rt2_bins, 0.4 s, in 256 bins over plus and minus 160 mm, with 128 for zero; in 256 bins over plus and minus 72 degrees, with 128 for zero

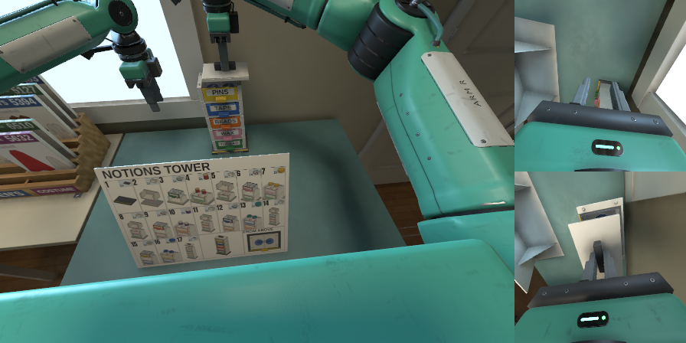R 687 25 331, 1 0 -100, 100 0 1, 13. L 638 231 259, -2 0 -100, 100 0 -2, 40. Base. Head -6 54. Camera 129 -6 586, 58 -6 -81, -11 -99 0

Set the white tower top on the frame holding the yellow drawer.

0 138 144 121 128 128 128 238 128 128 128 128 128 128 163 128 128 128 128 128
